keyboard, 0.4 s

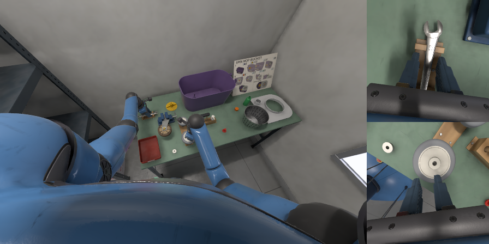R 45 699 321, -5 99 12, 44 -9 89, 24. L -279 823 583, 29 95 8, 28 0 -96, 32. Base. Camera 853, 0 85 52, 100 0 0

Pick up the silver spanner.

L> f1 x32
